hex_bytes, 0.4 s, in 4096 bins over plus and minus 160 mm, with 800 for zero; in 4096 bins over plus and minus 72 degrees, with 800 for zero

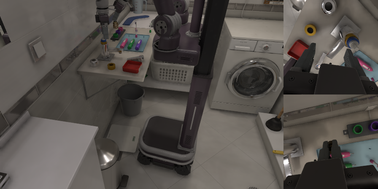R -187 435 1429, -47 88 10, 21 0 98, 9. L -216 446 1157, -1 100 0, -27 -1 96, 69. Base. Camera 1491, 0 62 79, 100 -1 0

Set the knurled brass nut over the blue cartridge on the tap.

7FE7F97FB800800800FFF7D655DABF8027FC42A432800800800
